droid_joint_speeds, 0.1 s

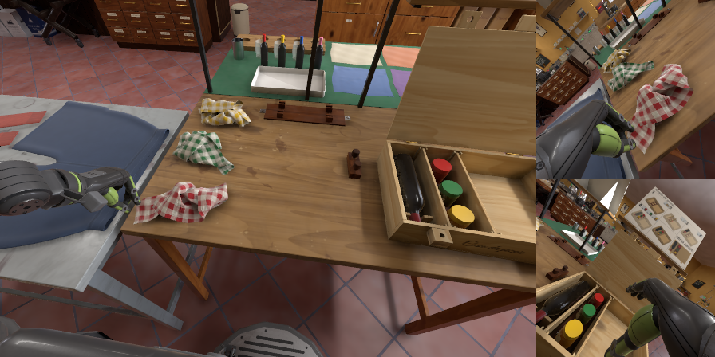R joints -29 63 57 124 76 -62 5, 403 -442 228, 41 4 -91, 90 11 41, 96, tips 15 -12 123, 21 106 124, 4 106 125, -13 107 122, -28 104 102. L joints 53 102 -72 131 57 -39 41, 358 380 66, 2 0 -100, -99 11 -2, 3, tips 15 -33 126, 24 -58 128, 5 -45 119, -10 -40 65, -21 -39 58. Torso joints 365. Base. Head 8 50. Camera 96 11 529, 64 9 -77, 14 -99 0

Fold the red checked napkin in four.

[0.00, 0.00, 0.00, 0.00, 0.00, 0.00, 0.00, 0.00, 0.000, 0.000, 0.000, 0.000, 0.000, 0.000, 0.000, 0.000, 0.000, 0.000, 0.000, 0.000, 0.000, 0.000, 0.000, 0.00, 0.00, 0.00, 0.00, 0.00, 0.00, 0.00, 0.40, 0.029, 0.097, -0.029, -0.021, -0.052, -0.019, 0.010, -0.051, -0.109, 0.000, 0.000, 0.000, 0.000, 0.000, 0.000, 0.000, 0.000, 0.000, 0.00, 0.00, 0.00]
